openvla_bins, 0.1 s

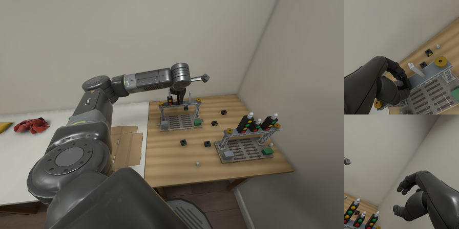R 372 8 219, 0 -6 100, 1 -100 -6, 31, tips 14 23 124, 24 70 125, 6 70 125, -10 40 66, -22 39 59. L 45 -82 642, 3 69 72, 7 72 -69, 22, tips 15 -28 125, 24 -64 125, 7 -64 126, -10 -43 56, -22 -42 51. Base. Head 40 43. Camera 588, -5 -69 -73

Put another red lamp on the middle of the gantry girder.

128 128 128 128 128 128 84 128 128 128 128 128 128 128 128 128 128 128 128 128 128 128 128 129 128 128 128 128 18 128 128 128 128 128 128 128 128 128 128 128 128 128 128 128 128 128 128 128 128
